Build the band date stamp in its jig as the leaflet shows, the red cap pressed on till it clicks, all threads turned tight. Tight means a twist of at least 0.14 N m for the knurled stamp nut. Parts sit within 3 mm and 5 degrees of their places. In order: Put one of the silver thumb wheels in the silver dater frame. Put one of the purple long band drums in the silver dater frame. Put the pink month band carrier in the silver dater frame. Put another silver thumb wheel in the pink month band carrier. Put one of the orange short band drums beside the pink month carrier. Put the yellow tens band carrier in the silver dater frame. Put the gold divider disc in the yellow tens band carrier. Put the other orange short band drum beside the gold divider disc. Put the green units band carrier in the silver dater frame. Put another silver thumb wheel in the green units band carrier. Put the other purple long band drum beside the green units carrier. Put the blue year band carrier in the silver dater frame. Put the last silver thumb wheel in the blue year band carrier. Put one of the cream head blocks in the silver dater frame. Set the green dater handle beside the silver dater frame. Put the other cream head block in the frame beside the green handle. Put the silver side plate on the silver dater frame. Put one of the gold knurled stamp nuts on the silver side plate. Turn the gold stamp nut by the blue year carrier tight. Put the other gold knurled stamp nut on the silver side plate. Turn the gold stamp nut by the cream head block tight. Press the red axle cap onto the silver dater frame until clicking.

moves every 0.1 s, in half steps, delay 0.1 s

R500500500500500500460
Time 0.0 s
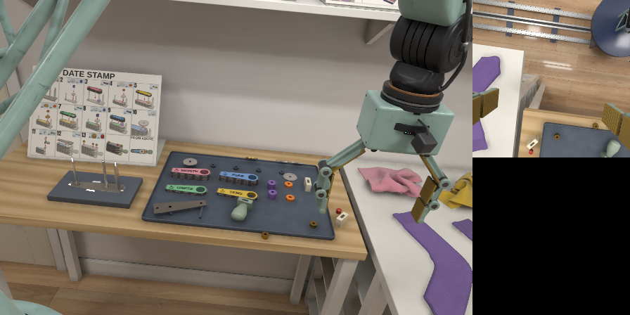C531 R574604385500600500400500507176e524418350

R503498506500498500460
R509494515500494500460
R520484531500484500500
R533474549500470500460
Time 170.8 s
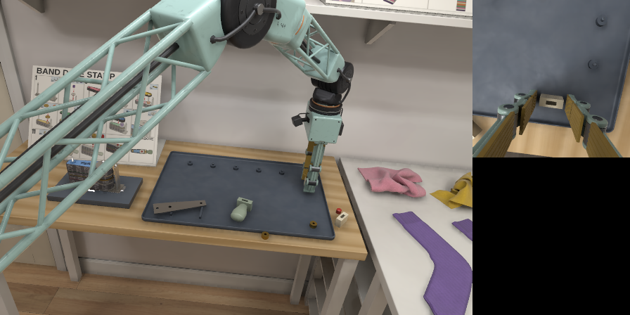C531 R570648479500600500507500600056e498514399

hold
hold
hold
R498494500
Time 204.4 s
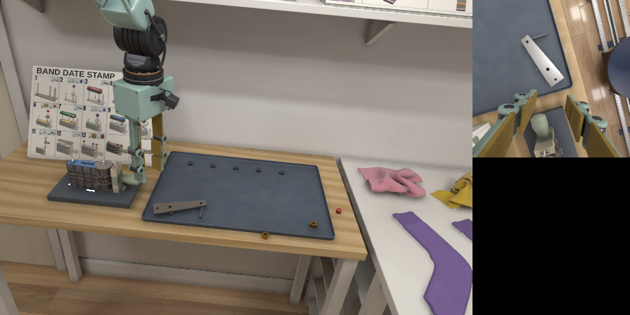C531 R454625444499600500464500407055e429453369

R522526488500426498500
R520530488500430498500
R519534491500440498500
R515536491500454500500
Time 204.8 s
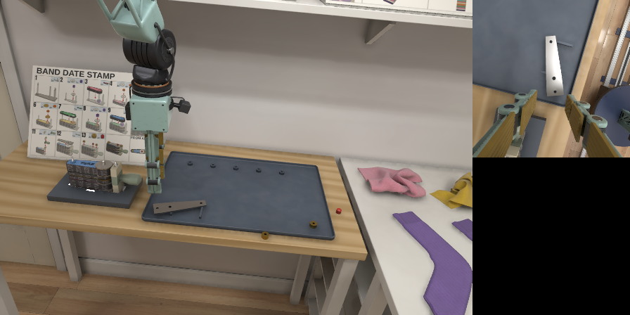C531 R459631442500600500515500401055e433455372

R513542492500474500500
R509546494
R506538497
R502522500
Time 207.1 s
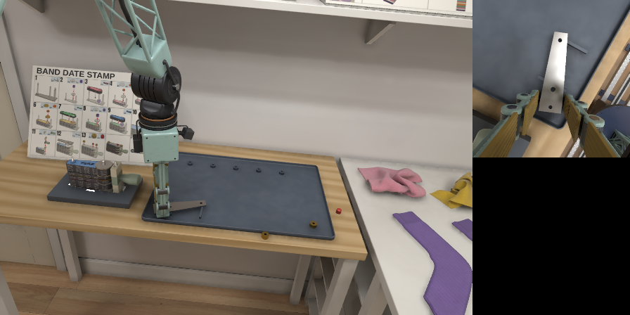C531 R461649441500600500527500404049e438463383

hold
R500500500502500500482
hold
hold
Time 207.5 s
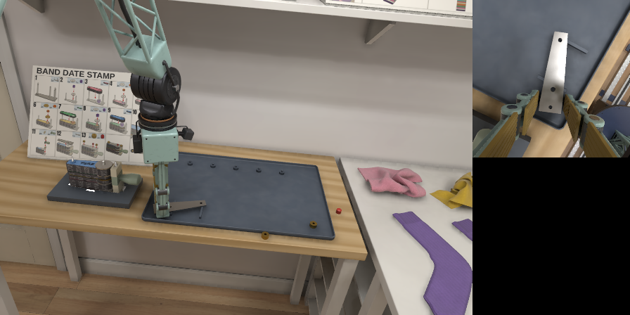C531 R461649440500600500527500404049e438463383

hold
hold
hold
R500496500
R500486500
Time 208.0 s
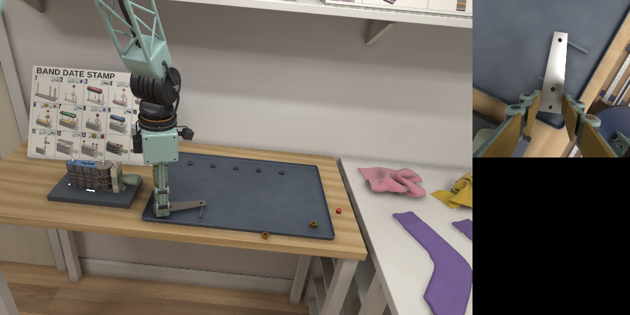C531 R461648440500600500527500404041e438463383

R498474502500506500500
R491466506500524500500
R481462509498544500500
R476462512498560500500
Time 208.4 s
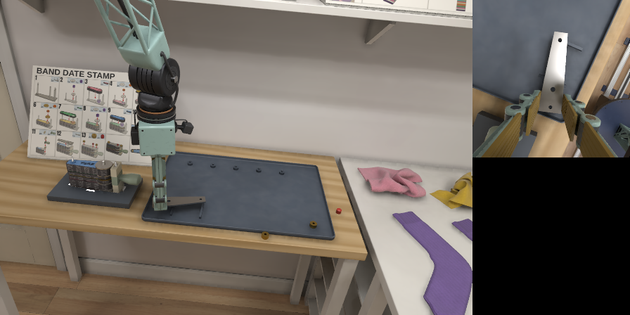C531 R459642442500600500509500400041e435460379

R474466513500570500500
R474472513500574500500
R476474512500574500500
R476476512500572502500
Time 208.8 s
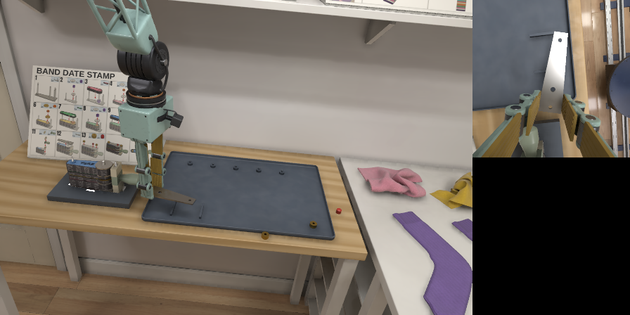C531 R453635444501600500455500411041e430457376

R475476510500572502500
R477478510500574500500
R478480512500574500500
R478480512500574500500
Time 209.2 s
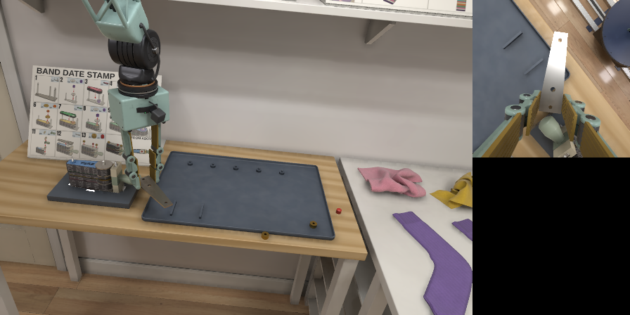C531 R448630447500600500414500449041e427455374

R478480512500574502500
R478480512502574502500
R477482510500574500500
R477480510500574500500
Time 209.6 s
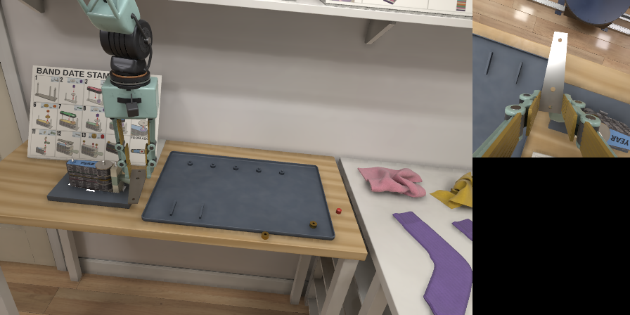C531 R444626449500600500400500496041e424454373

R478482512500574500500
R478482512500574502500
R476484512500574502500
R474482513500574502500
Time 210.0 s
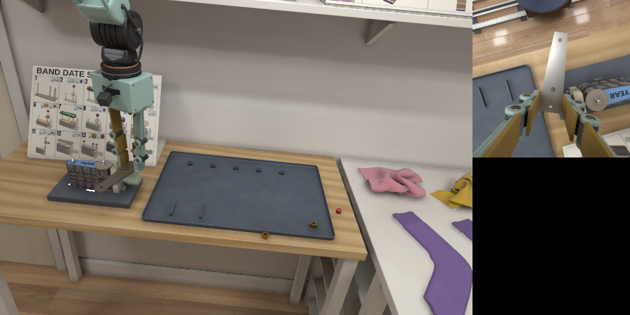C531 R438622452500600500418500557041e420453371

R472482515500574502500
R472484515500574502500
R468486516500572502500
R464490516500570500500
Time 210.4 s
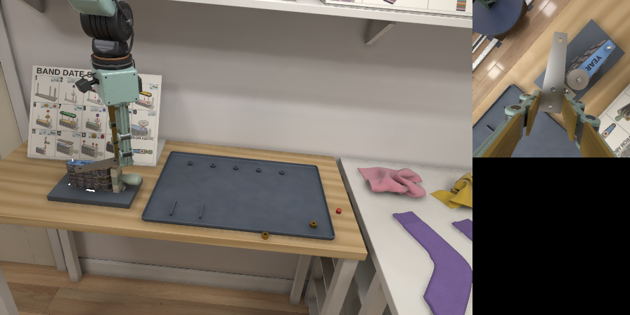C531 R433619455500600500455500589041e418452371

R465496518500564500500
R468502516500552502500
R476506512500540502500
R481510509500526502500
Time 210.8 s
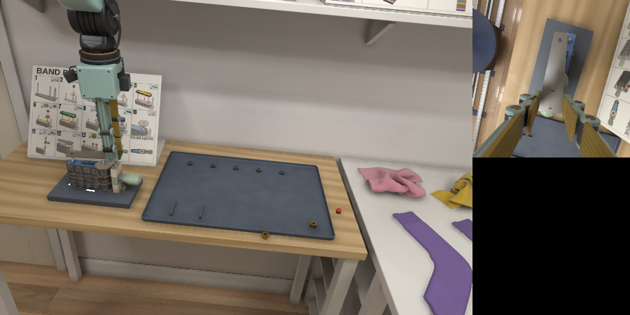C531 R425619458501600500502500600041e413453373

R489512506500512502500
R494510501500504502500
R498506500
hold
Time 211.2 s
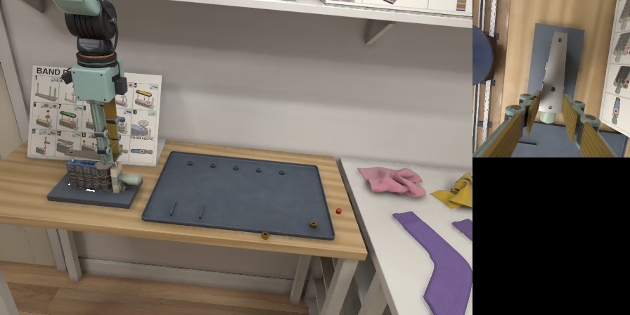C531 R423621459500600500507500600041e413454375

hold
hold
R500500500
R500504500
R500508500
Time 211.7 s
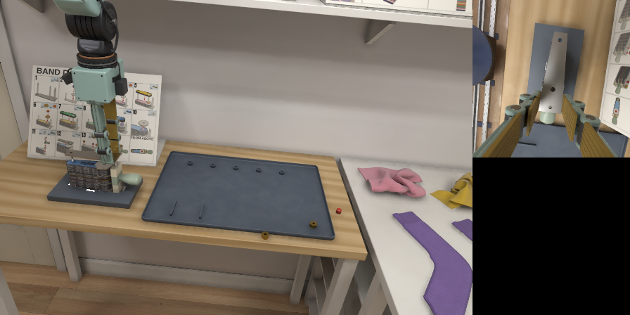C531 R424622459500600500507500600041e413454376

R500510500
R500510498
R500508498
R500506500
